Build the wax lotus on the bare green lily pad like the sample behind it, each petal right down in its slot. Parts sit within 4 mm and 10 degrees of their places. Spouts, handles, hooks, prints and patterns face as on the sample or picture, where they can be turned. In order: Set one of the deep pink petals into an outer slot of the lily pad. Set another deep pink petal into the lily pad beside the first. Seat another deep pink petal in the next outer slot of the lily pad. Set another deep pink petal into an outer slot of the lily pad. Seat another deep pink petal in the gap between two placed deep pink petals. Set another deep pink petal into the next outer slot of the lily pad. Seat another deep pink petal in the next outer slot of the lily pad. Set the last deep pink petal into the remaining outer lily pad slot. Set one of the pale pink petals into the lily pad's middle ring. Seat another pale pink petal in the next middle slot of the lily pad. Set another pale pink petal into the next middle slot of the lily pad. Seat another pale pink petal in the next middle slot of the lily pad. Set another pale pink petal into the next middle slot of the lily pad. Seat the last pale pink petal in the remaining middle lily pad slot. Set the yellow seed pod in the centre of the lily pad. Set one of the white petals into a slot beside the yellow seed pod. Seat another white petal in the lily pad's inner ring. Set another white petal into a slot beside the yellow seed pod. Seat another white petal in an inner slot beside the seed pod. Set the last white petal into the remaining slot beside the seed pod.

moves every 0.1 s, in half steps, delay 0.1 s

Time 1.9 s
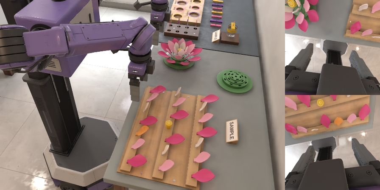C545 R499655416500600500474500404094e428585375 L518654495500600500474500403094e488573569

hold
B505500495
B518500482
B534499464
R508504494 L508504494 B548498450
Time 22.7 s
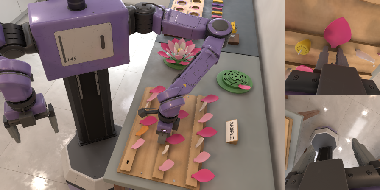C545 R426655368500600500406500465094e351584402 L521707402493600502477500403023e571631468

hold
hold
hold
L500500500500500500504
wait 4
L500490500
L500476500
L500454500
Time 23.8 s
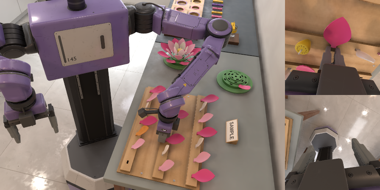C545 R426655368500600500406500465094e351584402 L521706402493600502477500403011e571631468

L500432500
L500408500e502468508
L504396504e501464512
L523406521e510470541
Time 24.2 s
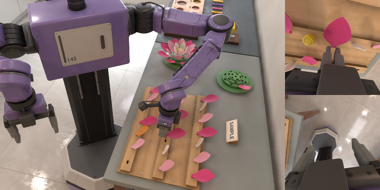C545 R426655368500600500406500465094e351584402 L521696402493600501477500403011e572627469

L550424542500502498500e515480569
L581452570500506498500
L604474589500510498500
L617490600500512498500
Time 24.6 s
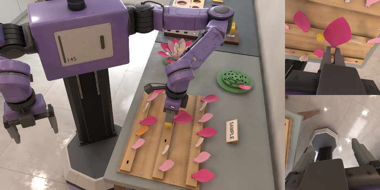C545 R426655368500600500406500465094e351584402 L528681407494600501475499403011e574623479

L621498604502514498500
L621502604502516496500
L621502604502516496500
L621502606500516496500
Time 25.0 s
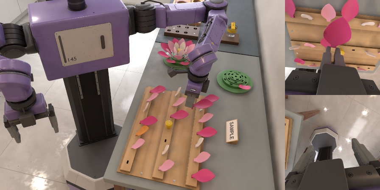C545 R426655368500600500406500465094e351585402 L548680425494600501468499405011e574627505

L623502606500516496500e453526612
L623502606500516496500
L625502606500516496500
L623502606500516496500
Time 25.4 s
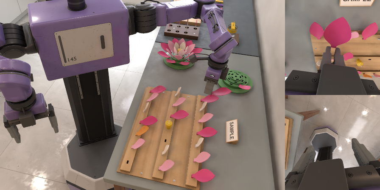C545 R426655368500600500406500465094e351584402 L569680443496600500459499409011e566632526

L623502606500516496500
L623502606500516496500
L623502604500516496500
L623506604500514496500
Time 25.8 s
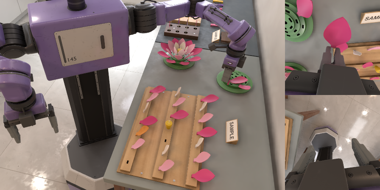C545 R426655368500600500406500465094e351584402 L591680460498600500450499413011e558636537

L621514604500514496500e488528507
L615532600502510496500
L600554587502508496500
L569578559
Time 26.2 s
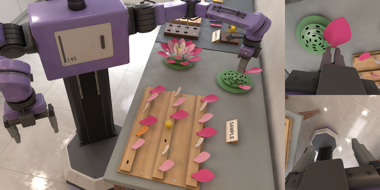C545 R426655368500600500406500465094e351584402 L611682478499600499443499418011e555640539

L538590534
L515580515
L506560506
L502532502
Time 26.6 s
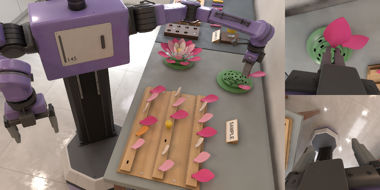C545 R426655368500600500406500465094e351584402 L621696486500600500442500419011e555644538

L500514500
hold
hold
hold
L500506502e496512500
